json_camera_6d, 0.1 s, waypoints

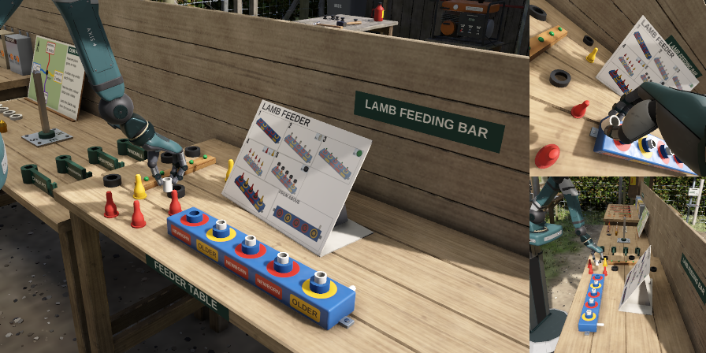R -245 7 1348, -1 91 41, 88 -19 44, 16, tips 16 28 124, 24 59 126, 7 61 125. Base. Camera 698, 1 -91 -41
{"arm": {"position": [-0.245, 0.007, 1.348], "rotation": [-0.482, -0.369, 0.795, 0.876, -0.187, 0.445], "gripper": 0.016, "thumb": [0.016, 0.028, 0.124], "index": [0.024, 0.059, 0.126], "middle": [0.007, 0.061, 0.125]}, "base": [0.000, 0.000, 0.000]}

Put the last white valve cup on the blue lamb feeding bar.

{"arm": {"position": [-0.191, 0.031, 1.311], "rotation": [-0.431, -0.374, 0.821, 0.902, -0.164, 0.399], "gripper": 0.002, "thumb": [0.018, 0.042, 0.121], "index": [0.022, 0.051, 0.123], "middle": [0.006, 0.056, 0.123]}, "base": [-0.001, 0.000, 0.001]}
